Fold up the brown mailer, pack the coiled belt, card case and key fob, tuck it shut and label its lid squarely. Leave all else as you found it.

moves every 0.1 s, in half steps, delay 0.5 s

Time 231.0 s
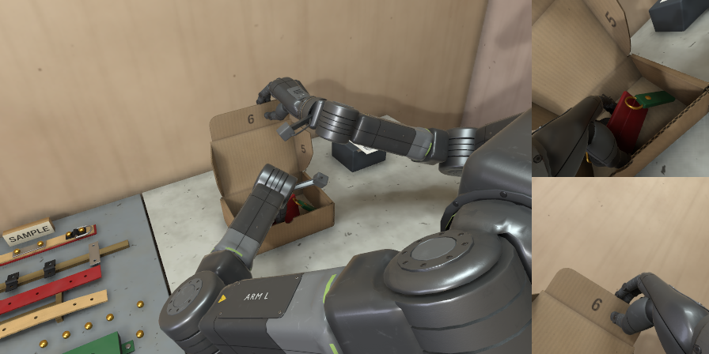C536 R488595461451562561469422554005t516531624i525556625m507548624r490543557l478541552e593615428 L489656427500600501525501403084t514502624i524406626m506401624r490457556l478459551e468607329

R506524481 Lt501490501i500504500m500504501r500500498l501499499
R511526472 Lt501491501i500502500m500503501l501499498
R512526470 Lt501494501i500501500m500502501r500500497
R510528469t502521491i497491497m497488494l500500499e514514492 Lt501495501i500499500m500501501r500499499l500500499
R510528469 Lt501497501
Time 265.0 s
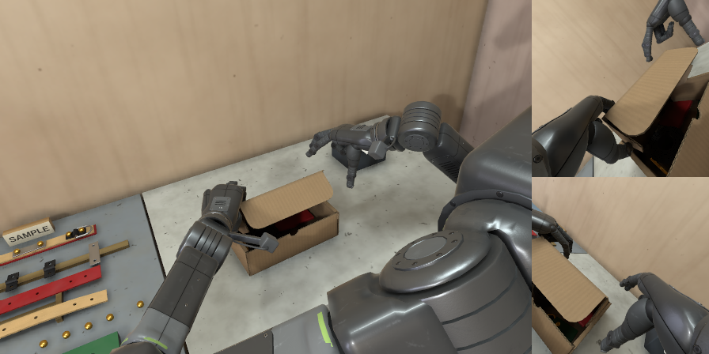C536 R523620431467593517434464566096t515489623i523604625m506604625r490540566l479539560e615636407 L470631410499581559488559420043t515482624i524424625m506425625r490459566l479461560e455594286

R455504478484510480500e457410584
R454512489485510481500e460418565
R449516488484508484500e453438532
R444518486484506487500e451450514 Li499505499
R451518485490504490500e460458510
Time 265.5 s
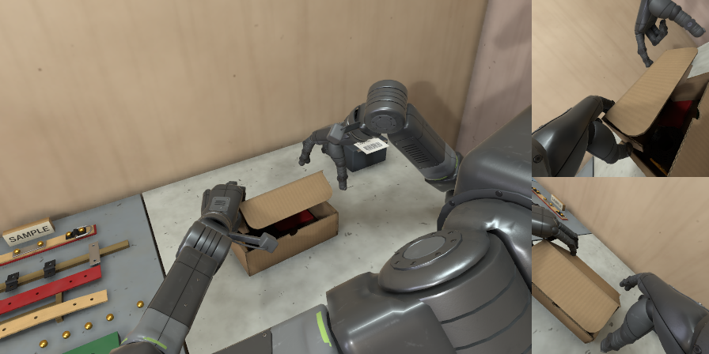C536 R517618424490600502438493578096t515489623i523604625m506604625r490540566l479539560e592627414 L470631410499581559488559420042t515482624i523424625m506425625r490459566l479461560e455594286

R469520486494504494500e477470508
R488522484e495482509
R502522483501500503500e508488514
R508518486503500504500e511492513
Ri501500500
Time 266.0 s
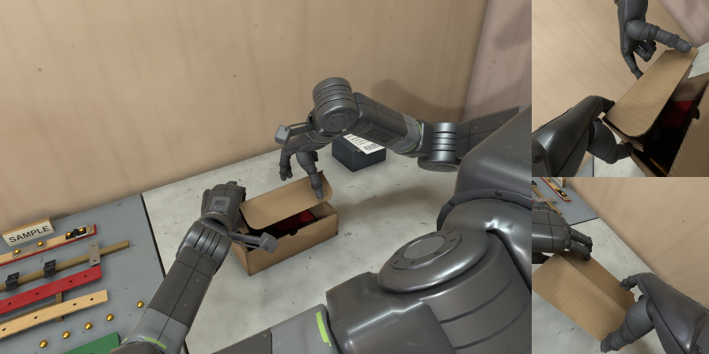C536 R504622418507599488444513582096t515489623i523604625m506604625r490540566l479539560e580609427 L469631410499581559488559420042t515482624i524425626m506425625r490459566l479461560e455594286

Lt500497499i500498500
Li501496500
Ri501499500 Li501496501
Lt500497500
hold
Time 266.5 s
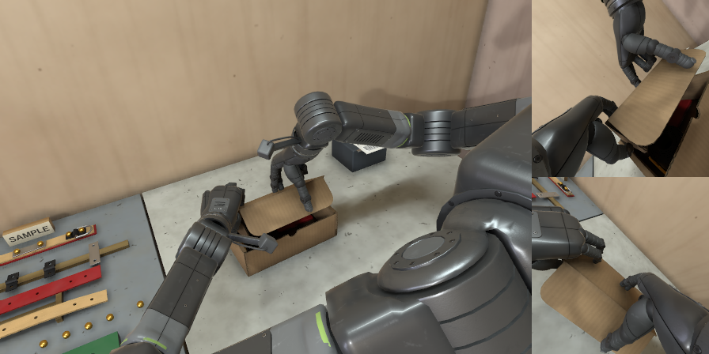C536 R500627415508599487446515583096t515489623i523605624m506605625r490540566l479539560e578603430 L469632410499581558488558419042t515483625i523429625m506425625r490459566l479461560e455594286

hold
Ri501498501 Lt500496500e508516498
Ri501497501 Le515530494
Ri500496501 Le519538494
Ri500495501 Le521540495
Ri500494502 Le524542497
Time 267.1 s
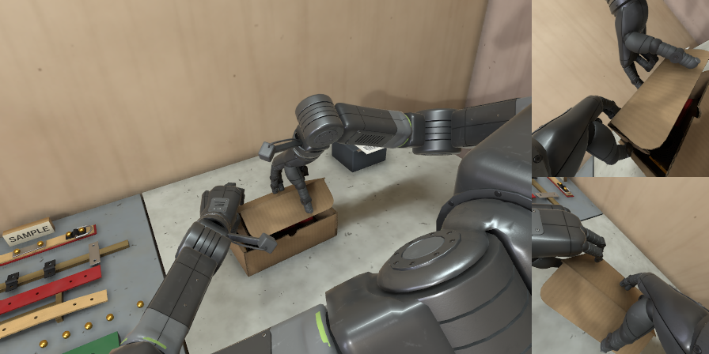C536 R500627415507599488447514583096t515489623i524605624m506605625r490540566l479539560e578603430 L469632410499581558488558419043t515482624i524425626m506425625r490459566l479461560e455594286

Ri500492502 Le529548497
Ri500491502 Le534552500
Ri500492502 Le541558504
Ri500492502 Le546560507
Le553564511
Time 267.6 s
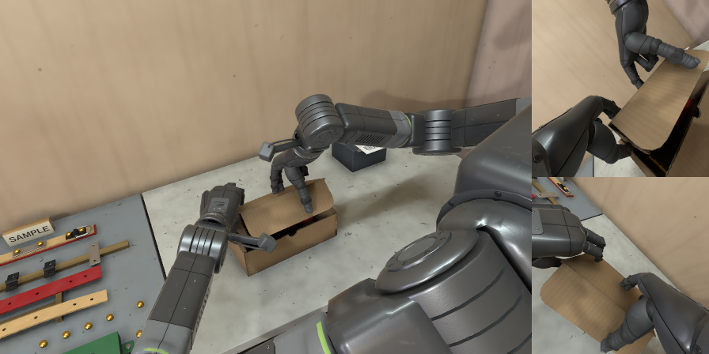C536 R500627415507599488447514583096t515489623i524604624m506605625r490540566l479539560e578603430 L469632410499581558488558419042t515482624i524425626m506425625r490459566l479461560e458601285

Ri500495501 Le542548511
Ri501498500
hold
hold
R503504499502498501500t500510501m500495500 L486486492
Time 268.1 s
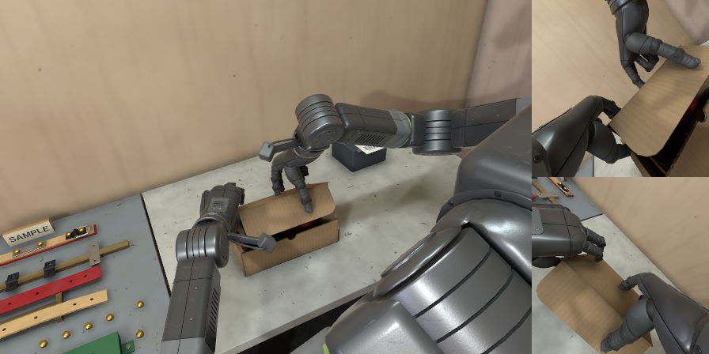C536 R500627415507599487447515583096t515489623i523596627m506604625r490540566l479539560e578603430 L469632410499581558488558419042t515481624i524425626m506425625r490459566l479461560e467615286

R502506501505498503500t500515501i501495499m500490500e507492508 L470474484t501498499
R502506501507498504500t500504501i501494499m500488500e507486513 L460468481497500501500
R501506503509500505500i500493499m500488500e508488511 L459470483494502499500t500502500
R501506503506500506500t500510501i500500501m500499500r500500499e506496506 L462474491485508499500
R503504504506500506500t500514501r500500498l500501499 L468476496477512497500
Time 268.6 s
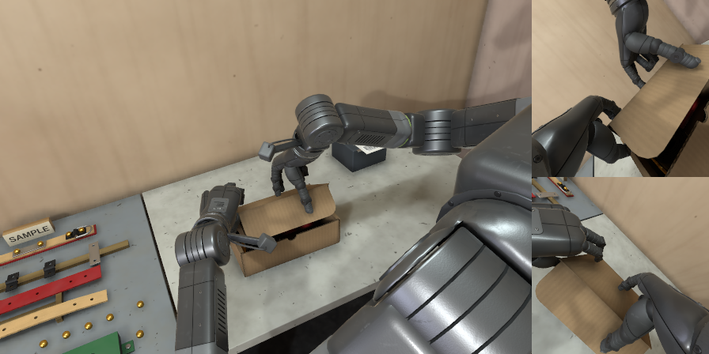C536 R500627415507599487447515583096t515489623i523594627m506604625r490540566l479539560e578603430 L469632410499581558488558419041t515481624i524425626m506425625r490459566l479461560e473621287

R502504505509500505500t500515501i500501500m500502500r500500497l500501498 L472478501470514497500
R500506504509500505500t500508501i499496500 L473478504466516495500t500501500
R501506503509500505500t501506500i499494500 L474478506465516497500
R501504503508500507500m500498500 L476480507468516496500
R501504503508500507500i500495500r500501499l500500499 L485486503479510497500
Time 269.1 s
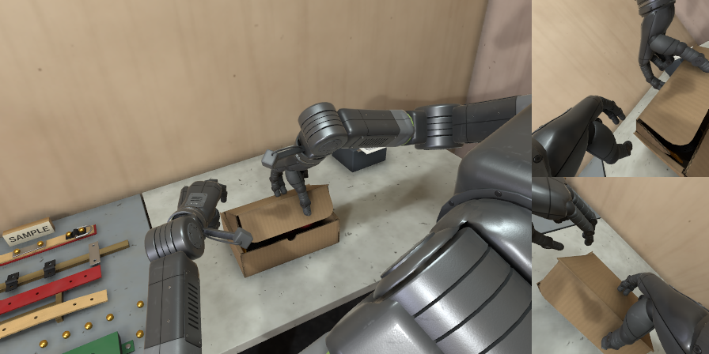C536 R500628415504600494446507584082t515494624i524591626m506590625r490540566l479539560e579601432 L459625406500584554487554417041t515480624i524425626m506425625r490459566l479461560e466613285

R503504504509500505500t502506500i500495500m500498500
R503504504509500505500t501506500i500494500m500497500
R501504503506500506500t501507500
R501502503504500505500i499495500m500497500
Rt501507500i499494500m500497500
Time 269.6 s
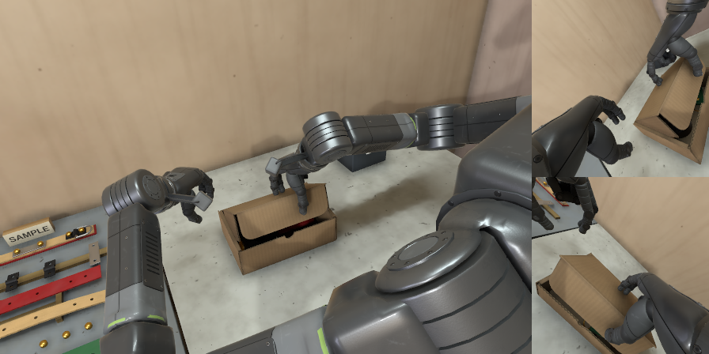C536 R499629416499600501446498584073t514504624i523592626m506592625r490540564l479540558e581601432 L452621406509596528476529407042t515481624i524425626m506425625r490459566l479461560e458603299

hold
Rt501508500i500494500m500497499
R503500499i500496500r500500499l501500499
Ri500494500
R504502497505500503500t501507500i499493500m500497500r500500498
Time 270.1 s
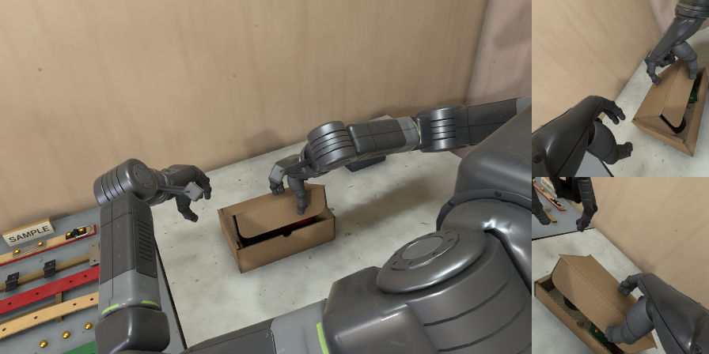C536 R498631417495600507446491584067t515507624i524589626m506589625r490541563l478540557e582602432 L451620405510596524475526407042t515481624i524425626m506425625r490459566l479461560e457601301

R505506496511500506500l500500499
R506510494512502507500t501507500
R504512493511502508500i500495500r500501498l500501498
R504512493511500508500i500496500
R506512494511500508500t502504500i500497500m500499500
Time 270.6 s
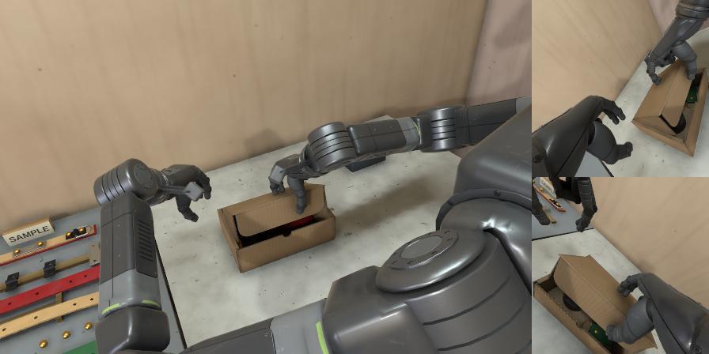C536 R498631418494600508446491584063t515509624i524588625m506587625r490541562l479540556e582602432 L451620406510596524475526407042t515481624i524425626m506425625r490459566l479461560e457601301

R505510496t502503500i500498500m500500501
R504504497t502502500r500500501l500499501
Rm500501500r500499502l500499502
Rt501502500i500498500r500499503
Rt501502500l501500502
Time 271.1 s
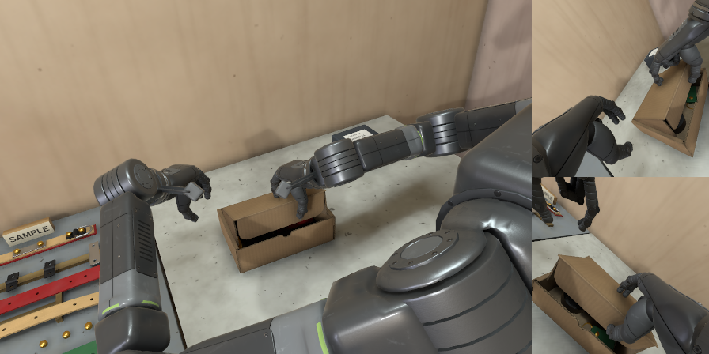C536 R498633417488598517447479582060t514511624i524586625m506586625r490541560l478541554e582604431 L451620406510596524475526407042t515481624i524425626m506425625r490459566l479461560e457601301

R503502499498500499500t500501500i500499500r500500501l500500501
R503504499495500497500t500501500r500501499l500500499
R503506499489500494500t500499500i500501500
R503508499482500488500i500501500m500501501
R502508501473500483500t500499500i500502500m500502501r500500499e495494502
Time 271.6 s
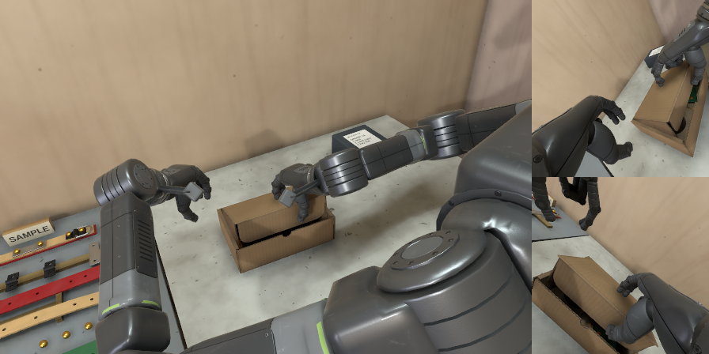C536 R499634416487597520448476582062t515510624i524587625m506587625r490541561l478540555e583605431 L451620406510596524475526407042t515481624i524425626m506425625r490459566l479461560e457601301

R502510501469500481500i500502500e492492502
R501512503471498482500m500501501
R501514503473498483500t500502500
R501516503476500485500i500499500m500501501
R502516501483500489500i500498500
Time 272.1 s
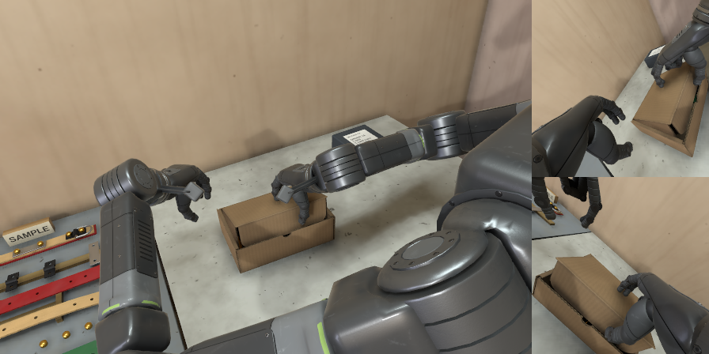C536 R499635416490599514447483583068t515505624i524589625m506589625r490542561l478540555e583605431 L451620406510596524475526407042t515481624i524425626m506425625r490459566l479461560e457601301

R503514499489500494500
Rm500502501
hold
L502498501
hold
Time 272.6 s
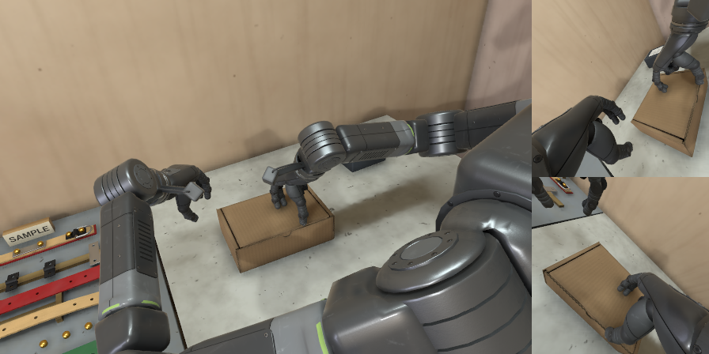C536 R499638415505599491446510584069t515506624i524590625m506590625r490541561l478540555e581604431 L451620406510596524475526407042t515481624i524425626m506425625r490459566l479461560e457601301

Rm501503502
Ri500498501
R505510498
R512486504501500498500
R521460516506502501500
R536454535515504510500t500498500m500501500r500500501l500500501
R552468551524504515500i500501499m500497499r500500502l500500502
R563484559531506519500l501499503e575492534
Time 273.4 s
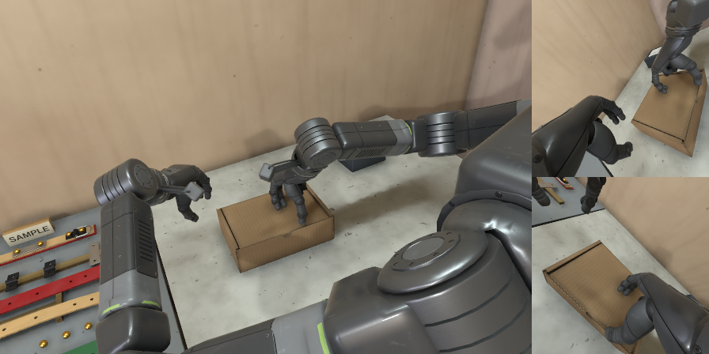C536 R499638416506599489447513584068t515506624i524590625m506589625r490541561l478540555e581604431 L451620406510596524475526407042t515481624i524425626m506425625r490459566l479461560e457601301

R563488564533508518500r500500502
R561490563533508518500r500500502l501500502
R558490561533506518500
R560490562532506520500r500500502l500500501
R559490559531506519500l500500501e582490513
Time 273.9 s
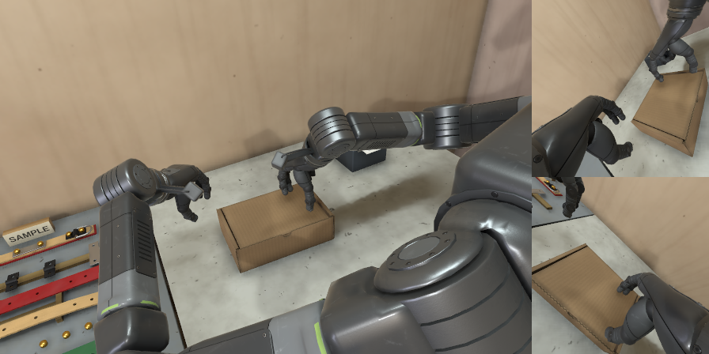C536 R505631422501600499448501585069t515505624i524588626m507592626r490541561l478540556e587603435 L451620406510596524475526407042t515481624i524425626m506425625r490459566l479461560e457601301

R539494537521504511500r500499501
R516496516r500499501
hold
hold
hold
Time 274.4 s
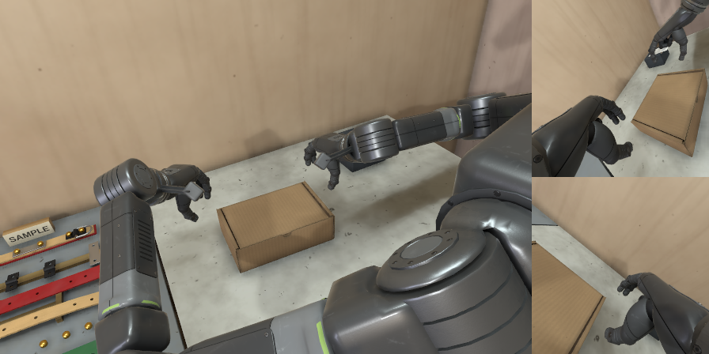C536 R520628440485594529456467584069t515505624i524589625m507589625r490541564l479539559e609601441 L451620406510596524475526407042t515481624i524425626m506425625r490459566l479461560e457601301

Re498490504
Re492470514
Re489452521
Re488446523
Re487444520
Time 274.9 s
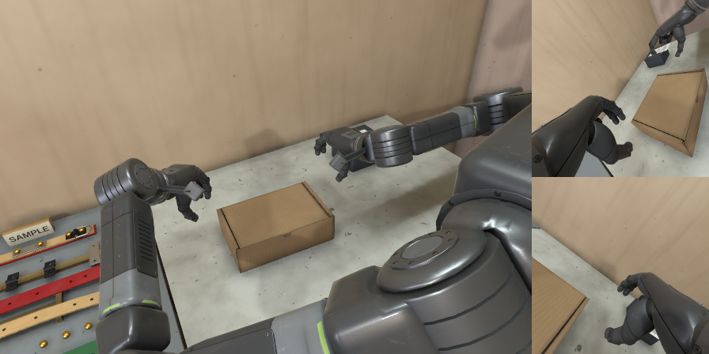C536 R524628445481590538460457581069t515505624i524589625m507589625r490540566l479539559e615600442 L451620406510596524475526407042t515481624i524425626m506425625r490459566l479461560e457601301

Re483444518
Re486456513
hold
hold
hold
